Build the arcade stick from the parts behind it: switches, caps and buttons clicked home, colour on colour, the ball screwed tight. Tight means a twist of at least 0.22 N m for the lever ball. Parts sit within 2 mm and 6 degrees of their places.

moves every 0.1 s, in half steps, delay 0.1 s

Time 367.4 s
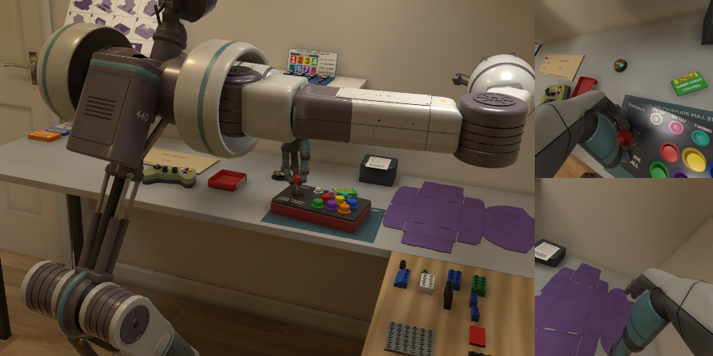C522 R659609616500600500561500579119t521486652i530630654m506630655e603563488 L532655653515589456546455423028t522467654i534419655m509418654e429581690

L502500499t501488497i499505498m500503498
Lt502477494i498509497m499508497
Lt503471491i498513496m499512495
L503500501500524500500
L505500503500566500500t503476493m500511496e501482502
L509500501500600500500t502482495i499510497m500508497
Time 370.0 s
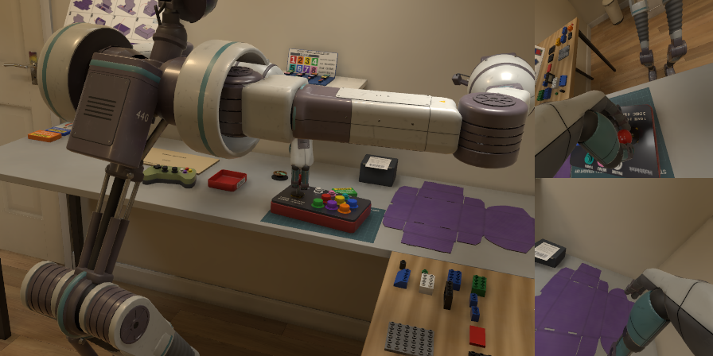C522 R659609616500600500561500579119t521486652i530630654m506630655e603563488 L532655652506589546493455589023t525464653i534420654m508421654e430572691

L499500496501502502500
L495500497501528502500
L494500500500562500500
L490498501500584500500e498500501
L490500503501590502500t496474491e502494499
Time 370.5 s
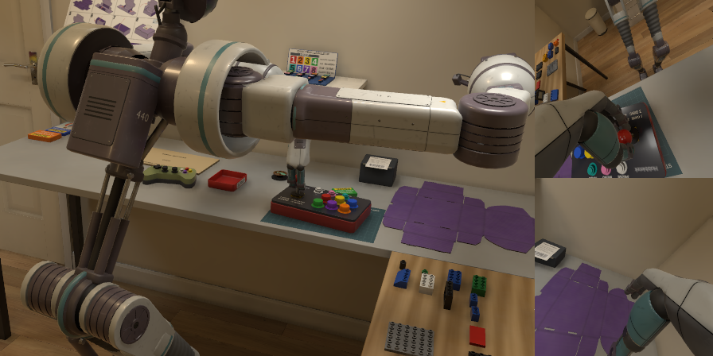C522 R659609616500600500561500579119t521486652i530630654m506630655e603563488 L532655652518589543516454588023t525464653i534420654m508421654e430573691

L494500500501564504500
L496500499501532502500
Lt493475491i498515495
hold
Lt491475491
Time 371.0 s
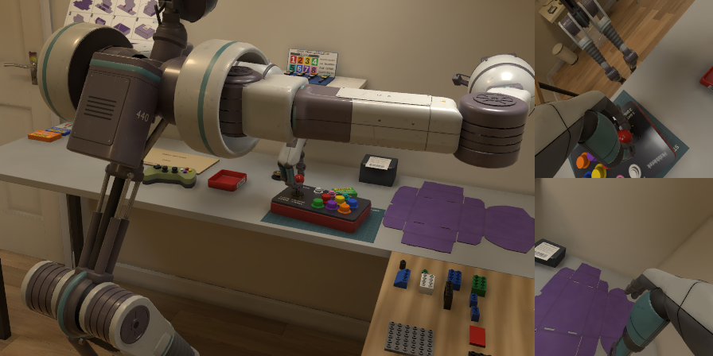C522 R659609616500600500561500579119t521486652i530630654m506630655e603563488 L532655652532588534545454576022t527463653i534420654m508421654e430572691

L496498499501512502500
L494498502501536502500
L494500502501550502500t490475491
L494500502501536502500
hold
Lt489476491
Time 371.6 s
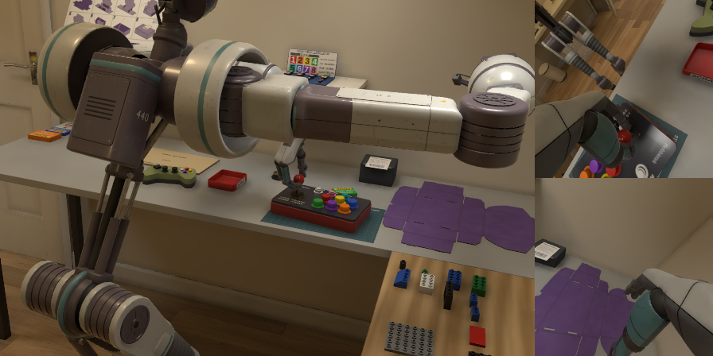C522 R659609616500600500561500579119t521486652i530630654m506630655e603563488 L532655652539588526562454564022t527463653i534420654m508421654e430573691

hold
Lt491479494i498512497m500509496
Lt495491498i499505499m500504499
Lt500501500i500499500m501500500
L497500499m500499500
hold
Lt499500500i500499500m500499500
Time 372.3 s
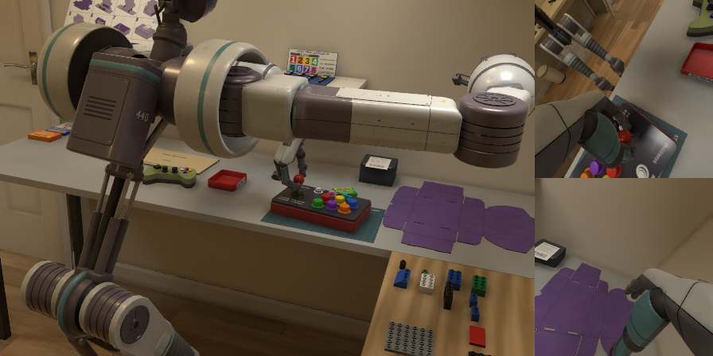C522 R659609616500600500561500579119t521486652i530630654m506630655e603563488 L532655652539588525562454563025t528465653i535418655m508420655e430573691

Lt499501500i500498500m500498500
Lt498506500i500494500m501493499
Lt495511500i500491500m501488499
Lt495513500i499489500m501487500
Lt496512500i499489500m501489500
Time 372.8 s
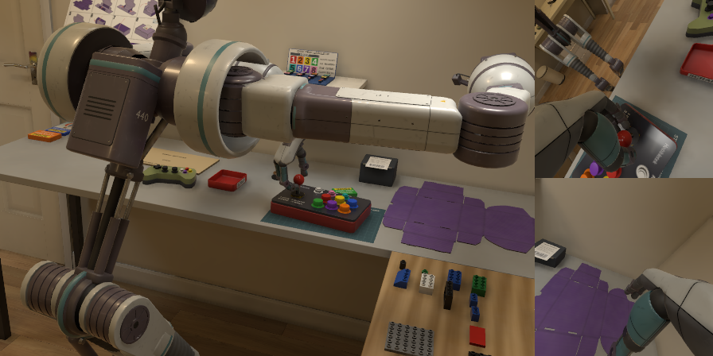C522 R659609616500600500561500579119t521486652i530630654m506630655e603563488 L531655652539589525563454563043t524474653i535411655m508410654e430573691

Lm500493500
Li500496500
Lm500499500
Li500499500
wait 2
L500494500e502492499
L500484500e500486500
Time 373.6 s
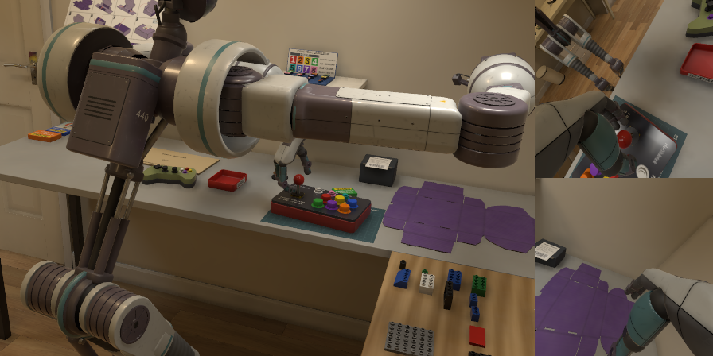C522 R659609616500600500561500579119t521486652i530630654m506630655e603563488 L531655652539589525563454563062t522483653i534401655m509401654e430573691

L500466500e501476502
L500452500e499472503
L505432494500492500500e503464501
L512416486500482500500e510456497
L523416468500472500500e525456492
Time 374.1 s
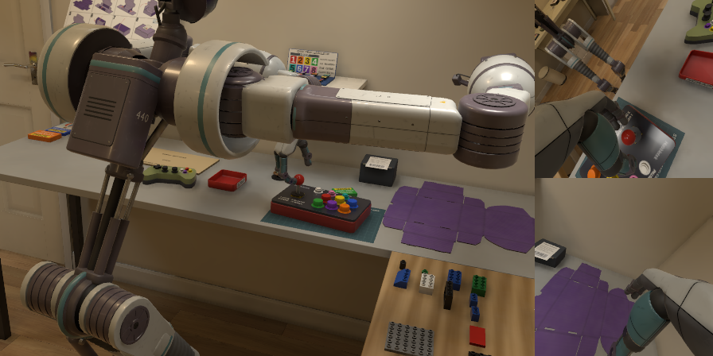C522 R659609616500600500561500579119t521486652i530630654m506630655e603564488 L532646652539588526562454564062t522483653i534401655m509401654e430567691

L537426451500466500500e543460484
L549442436500462500500e562466476
L558452430500462500500e567470473
L559460427500462500500e570476470
L557460428500462500500e571472465
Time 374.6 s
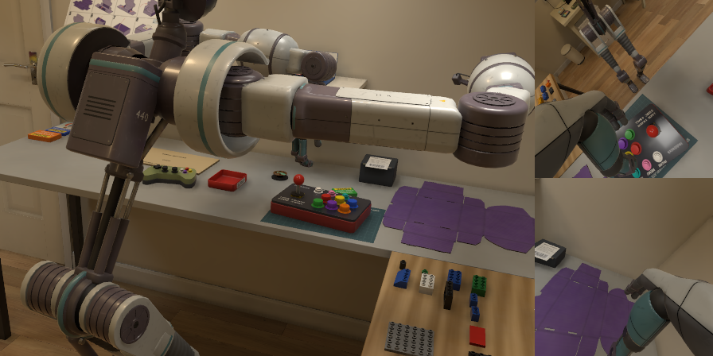C522 R659609616500600500561500579119t521486652i530630654m506630655e603563488 L541628640529588536541454579062t522483653i534401655m509401654e442557686

L551462436499464498500e563470466
L543468444499470498500
L531480459499480498500
L521486474499488498500
L509494489
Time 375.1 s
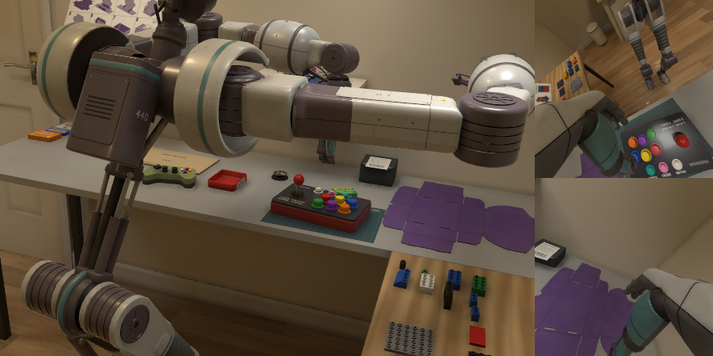C522 R659609616500600500561500579119t521486652i530630654m506630655e603563488 L552620625518589543518454587062t522483653i534401655m509401654e456551678

L503498497
hold
hold
hold
hold
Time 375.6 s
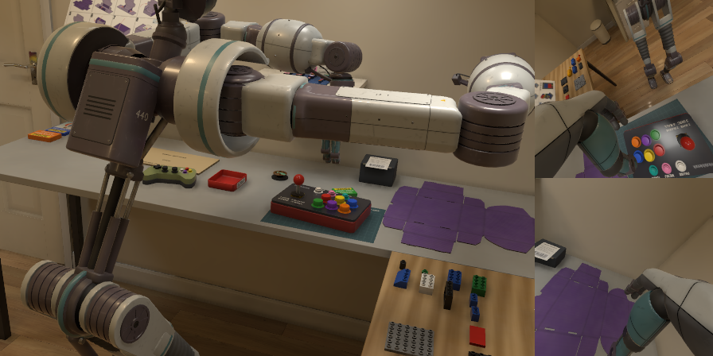C522 R659609616500600500561500579119t521486652i530630654m506630655e603563488 L553619623518589543516454588062t522483653i534401655m509401654e458551678

hold
hold
hold
hold
hold
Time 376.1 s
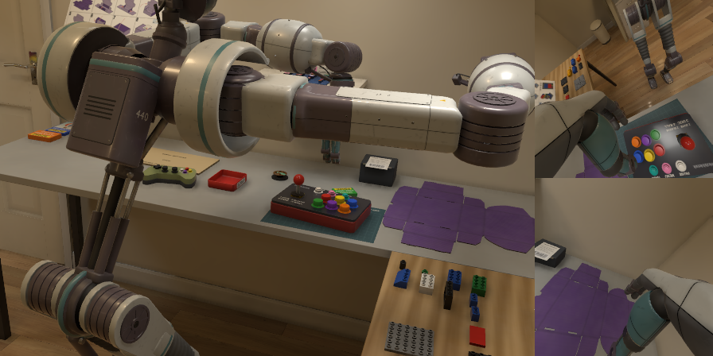C522 R659609616500600500561500579119t521486652i530630654m506630655e603563488 L553619623518589543516454588062t522483653i534401655m509401654e457551678

done
